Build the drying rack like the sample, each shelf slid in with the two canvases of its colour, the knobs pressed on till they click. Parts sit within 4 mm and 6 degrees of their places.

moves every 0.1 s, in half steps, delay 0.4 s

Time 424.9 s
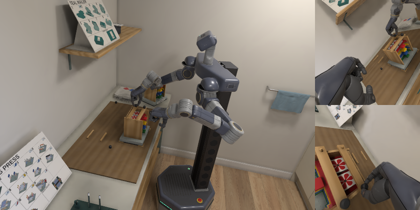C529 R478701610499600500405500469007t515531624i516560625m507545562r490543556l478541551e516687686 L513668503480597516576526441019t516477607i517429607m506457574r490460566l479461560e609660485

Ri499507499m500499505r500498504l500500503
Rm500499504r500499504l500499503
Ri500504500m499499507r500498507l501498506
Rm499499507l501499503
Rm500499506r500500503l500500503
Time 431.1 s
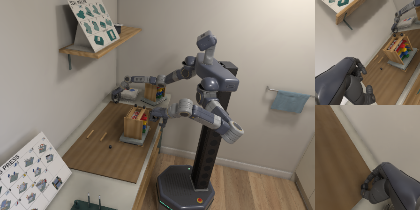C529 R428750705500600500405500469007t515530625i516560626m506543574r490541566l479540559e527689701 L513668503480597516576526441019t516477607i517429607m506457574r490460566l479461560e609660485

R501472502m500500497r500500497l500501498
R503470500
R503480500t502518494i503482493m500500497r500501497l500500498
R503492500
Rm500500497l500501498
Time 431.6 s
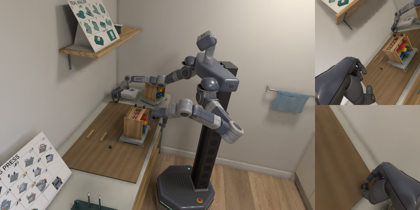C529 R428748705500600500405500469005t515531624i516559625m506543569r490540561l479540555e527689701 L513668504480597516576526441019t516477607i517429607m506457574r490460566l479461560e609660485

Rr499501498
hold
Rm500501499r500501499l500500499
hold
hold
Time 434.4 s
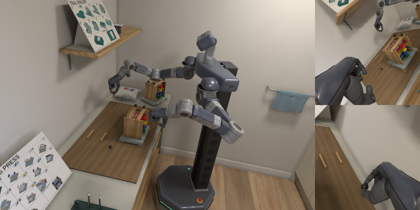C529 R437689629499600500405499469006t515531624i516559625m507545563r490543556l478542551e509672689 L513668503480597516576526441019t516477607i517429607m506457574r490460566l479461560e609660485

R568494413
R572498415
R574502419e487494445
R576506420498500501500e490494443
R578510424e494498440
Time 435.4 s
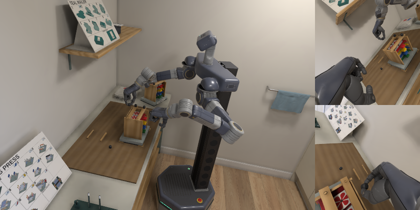C529 R471687583498600498405498469006t516531624i516559625m507546562r490543556l478542551e502669664 L513668503480597516576526441019t516477607i517429607m506457574r490460566l479461560e609660485

R514514492
hold
hold
R502500503
R502502503
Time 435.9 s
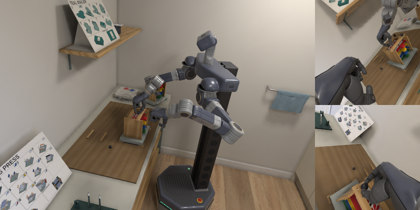C529 R486693569498600498405498469006t516531624i516559625m507546562r490543556l478542551e503672651 L513668503480597516576526441019t516477607i517429607m506457574r490460566l479461560e609660485

R502512503501500502500
R501522504
R501524504e501508509
R501518504498500501500
R502512503
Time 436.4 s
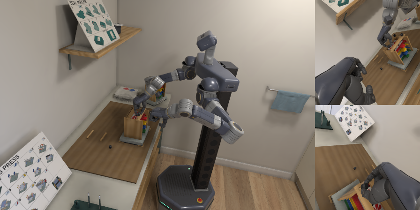C529 R486694569498600498405498469006t516531624i516559625m507546562r490543556l478542551e504672651 L513668503480597516576526441019t516477607i517429607m506457574r490460566l479461560e609660485

R504510502
R504508502
R501504502
hold
hold
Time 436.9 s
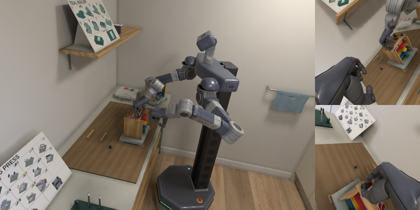C529 R486699570497600498405497469006t516531624i516559625m507546562r490543556l478542551e504675653 L513668503480597516576526441019t516477607i517429607m506457574r490460566l479461560e609660485

hold
hold
hold
R504498505
hold
hold
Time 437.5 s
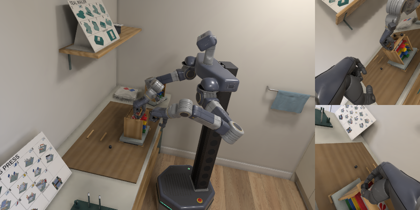C529 R486700570497600498405497469006t516531624i516559625m507546562r490543556l478542551e504675653 L513668503480597516576526441019t516477607i517429607m506457574r490460566l479461560e609660485

hold
Rt501509498i501491497
Rt500499500i500499500
Rt500499500i500501500
Rt500498500i500502500
Rt500497500i500503500
Rt500494500i500508500m500500502r500499502l500499501
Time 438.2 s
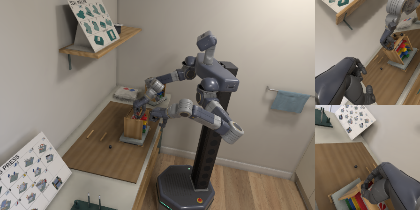C529 R486700570497600498405497469007t516531624i516560626m507546562r490543556l478542551e504675654 L513668503480597516576526441019t516477607i517429607m506457574r490460566l479461560e609660485

Rt500495500m500497504r500500504l501497503
Rt500498500m500497506r500499504l501498505
Rm500498508
Rr501497504
R501494502502500499500m500501505l500500502
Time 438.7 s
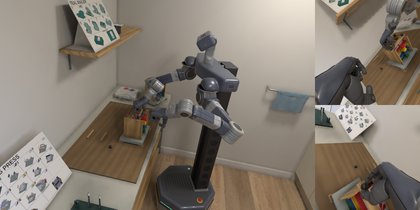C529 R486700570497600498405497469014t515527624i516565626m507546563r490543557l478541551e504675654 L513668503480597516576526441019t516477607i517429607m506457574r490460566l479461560e609660485

R501484502502500496500m500501502r500499504
R505474504502500496500m500501502r500500502l500500502
R510468507i499499499r500500502
R517474510r500500501l501500502
R523488511
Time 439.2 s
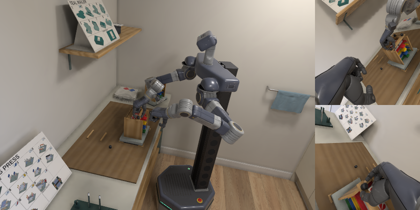C529 R486700570498600499405497469017t515525624i516570626m507543573r490540563l478539556e504675653 L513668503480597516576526441019t516477607i517429607m506457574r490460566l479461560e609660485

R523498511
R516504508
R508508504
R504510502
R502510503
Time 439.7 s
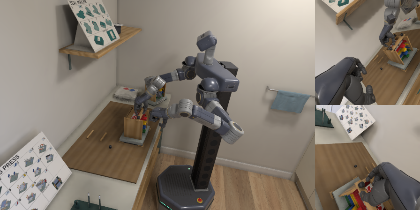C529 R489694571499600500405499469017t515525624i515569625m507544574r490540566l479539559e504673652 L513668503480597516576526441019t516477607i517429607m506457574r490460566l479461560e609660485

R502514503e501502504
R502516503
R504520505i500501501
R504526505
R504534505
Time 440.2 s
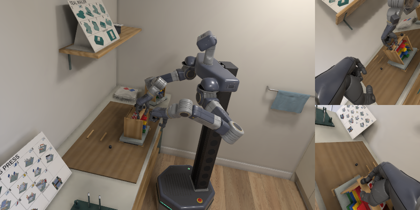C529 R491697572499600500405499469017t515525624i515569625m507544574r490540566l479539559e504674653 L513668503480597516576526441019t516477607i517429607m506457574r490460566l479461560e609660485

R504536505504500495500i500502501
Ri500503502
Ri500504502
R505534504i500505502
Ri500506502
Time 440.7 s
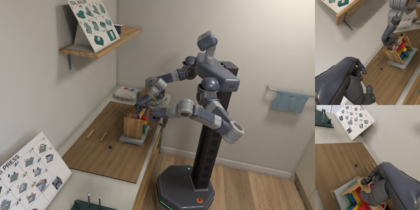C529 R491697572497600498405496469016t515525624i515567624m507544574r490540566l479539559e504675654 L513668503480597516576526441019t516477607i517429607m506457574r490460566l479461560e609660485

R506540505
R505548506i499507502
R505552506i499507503
R505552506i499508503
R505544506
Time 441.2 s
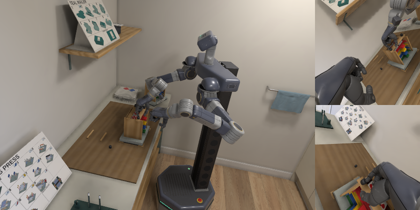C529 R491698572495600497405495469016t515525624i516567624m507544574r490540566l479539559e505676654 L513668503480597516576526441019t516477607i517429607m506457574r490460566l479461560e609660485

R504530505i499509503
R502516503
R500504503i499508502
R500496503e495486494
R501488504
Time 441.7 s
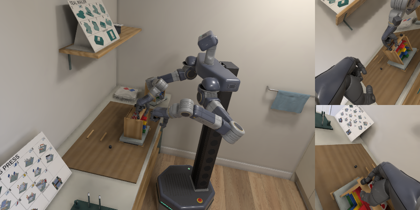C529 R491697572495600496405494469016t515525624i515568625m507544574r490540566l479539559e505676654 L514668503479597516576526441019t516477607i517429607m506457574r490460566l479461560e609660485

R502484503i500502499
R500484500i501495498
R493490497i501494498
R482496496i500496499
R479506495
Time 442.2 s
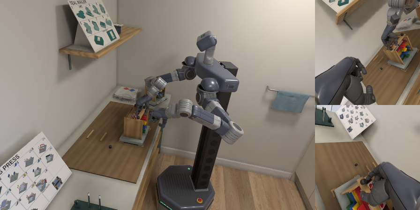C529 R491695572499600500405499469020t515525624i514575627m507544574r490540566l479539559e504673652 L513668503480597516576526441019t516477607i517429607m506457574r490460566l479461560e609660485

R482520496
R492528499
R498524501
R501516502t500504500i500495500
R502512503
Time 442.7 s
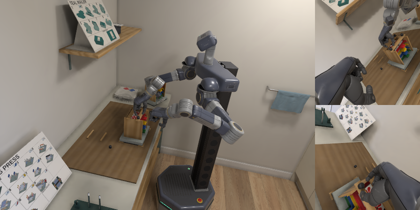C529 R487696570500600500405500469017t515525624i515570625m507544574r490540566l479539559e504673652 L513668503480597516576526441019t516477607i517429607m506457574r490460566l479461560e609660485

R502508503i500495500
Rt499503500i500495500
Rt499503500i500495500
Rt500504500i501495500
Rt500504500i500499500
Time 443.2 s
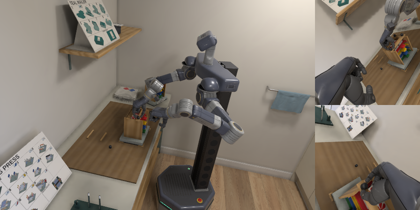C529 R486701570500600500405500469011t515528624i515565625m507544574r490540566l479539559e505675653 L513668503480597516576526441019t516477607i517429607m506457574r490460566l479461560e609660485

Rt501502500i501495499
Rt501509497i502488496m500500498r500501498l500500499
Rt501515495i503481493m500500497r500500497l500500497
Rt501517494i503481492m500500497r500500497
Rt501518494i503481493m500500497r500500497l501501497
Rt502518494m500500497r500500497
Rm500500497r500500497l501501498
Rt502517494m500500497r500500497l500500498
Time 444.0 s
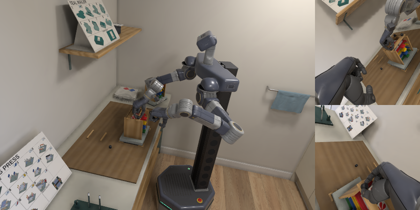C529 R486701570500600500405500469005t515532624i516560625m507544572r490540563l479539557e505676653 L513668503480597516576526441019t516477607i517429607m506457574r490460566l479461560e609660485

R501496502
R501492502m500500497r500501497l500500498
R502490503
R502492503m500500497l500501498
Rm500500497r499501499
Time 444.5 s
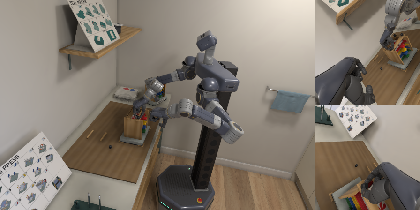C529 R486701570500600500405500469005t515532624i515560625m507544568r491540559l479540554e505676653 L513668503480597516576526441019t516477607i517429607m506457574r490460566l479461560e609660485

hold
hold
R501500502m500501499r500502499l500501500
R502502503t501513496i502486495r500501500
R502502503t501505499i501495499m500500501l501500500
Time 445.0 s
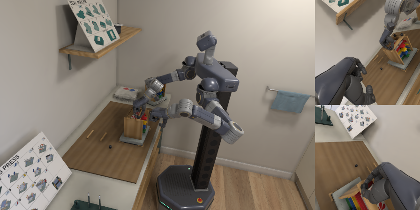C529 R486700570500600500405500469005t515532624i516560625m507544563r490541556l479541551e504675652 L513668503480597516576526441019t516477607i517429607m506457574r490460566l479461560e609660485

Rt500499500i500501500m500499501r500499500l500499500
Rt500498500i500502500r500499500
Rt500497500i500503500
Rt500497500i500504500
Rt500494500i499507500m500498503r500499504l500500503
Rt500497500m499499507l501499503
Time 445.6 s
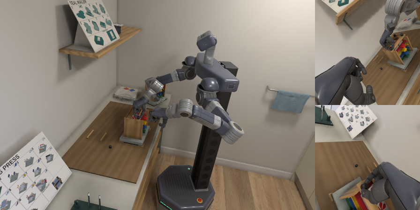C529 R486701570500600500405500469007t515530624i516561626m507544563r490542556l478541551e505676653 L513668503480597516576526441019t516477607i517429607m506457574r490460566l479461560e609660485

Rt500498500m499500508r500499507l501499506
Ri500501500m500500503l501499504
Rm500501504r500500504l500499504
Rm500500502r500500502l500500502
Rm500500502r500500502
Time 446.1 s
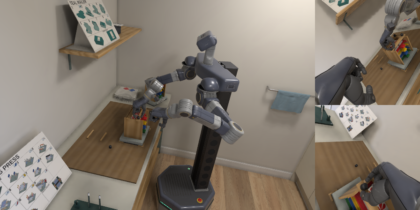C529 R486701570500600500405500469016t515524624i515568626m507542567r490541559l478541553e505676653 L513668503480597516576526441019t516477607i517429607m506457574r490460566l479461560e609660485

Rm500501502l501500501
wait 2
Lt501502504i499496506
Lt501511513i498486515
Lt501523517i498474516
Lt499529512i500472508
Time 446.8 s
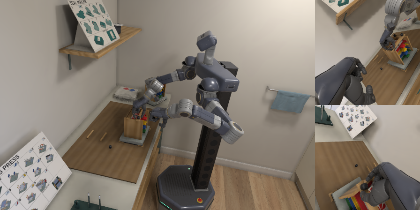C529 R486701570500600500405500469018t515524624i515570626m507544574r490540566l479539559e505676653 L513668503480597516576526441019t516477607i517429607m506457574r490460566l479461560e609660485

Lt500523503
Lt498512499i501493499
Lt498505499
hold
R502496503 L501500504t500496501i500504501
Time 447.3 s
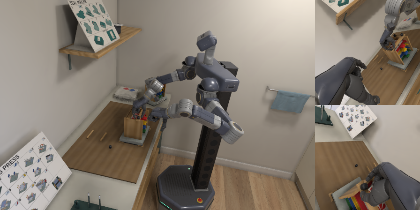C529 R486701570500600500405500469018t515524624i515570626m507544574r490540566l479539559e505676653 L513668503480597516576526441062t517504625i515398625m506457574r490460566l479461560e609660485

R503478508e494484502 L488512511499500498500t500487501i500511501
R503458518498496501500 L472528523t500484501i500512501
R503456552496488505500 L456544535496502498500t500487500i500513500
R505466588495480506500 L443558544495502496500t500488500i500513500
R504472608493476507500e516518617 L435564550494502495500t500486500i500513500e443506492
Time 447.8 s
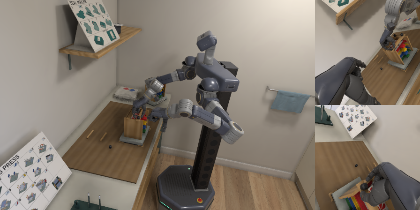C529 R486699570500600500405500469018t515524624i515570626m507544574r490540566l479539559e504674653 L512669504480597516577525441063t515506624i515400625m506457574r490460566l479461560e608660484

R505474612494476509500e531520624 L432566549494502495500t500486500i500513500e437504491
R507476611494474509500e547524622 L434566545495502496500t500489500i500512500e432508495
R508476610494474509500e563530617 L435566547496502495500t500501500i500501500
R507476611494476509500e577532610 L434568545495500496500t500494499i500507499m500500499r500500499l500500499
R505476612494476509500e589532599 L432568547495500496500t500497500i500503500m500500501r500500501l501500500
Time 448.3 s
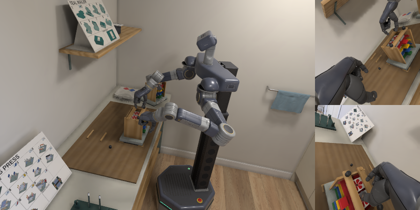C529 R486690589494600495411493455018t515524624i515570626m507544574r490540566l479539559e505676671 L498683513485598513576520439033t515486625i515420625m506457574r490460566l479461560e598663483

R503476614493474507500 L434568548494502495500m500500501
R503476614493474507500 L434566548494502495500t500496500i500503500m500500501r500501500
R503476614494476509500 L432566547495502496500t501487497i501513497m500500497r500500497l500500498
R504476611496478508500 L432568547495500496500t500496499i500504499m500500499r500500499l499500500
R506476610498484504500e564506530 L434568545495500496500t499504501i499496501m500500501r500500501l500500501e417512538
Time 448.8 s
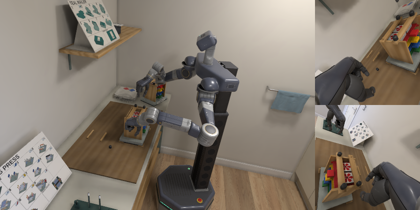C529 R487684619487598487425482436018t515524624i515570626m507544574r490540566l479539559e524684702 L479702526490599509576513437019t515477624i516430625m506457574r490460566l479461559e579665483

R506478610500492503500e553496528 L434568545495502496500e417510546
R506476610e542490524 L431566545495502496500
R504476608502498499500e531486522 L434566545495502496500
R504476608e526480523 L441562541495500496500
R504476608e524478522 L450556534496500498500
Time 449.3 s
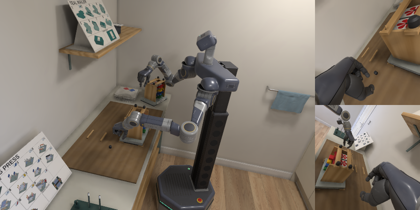C529 R488677649484597480440474425018t515524624i515570626m507544574r490540566l479539559e547691715 L461721538496600504576506435014t515473624i515433625m506457574r490460566l479461560e556670491

R504478598500500500500e517478520 L468544521
R505480585e512478516 L484532509500500500500
R504484564e507480513 L494516502500500500500
R503488542 L500504500
R502494520
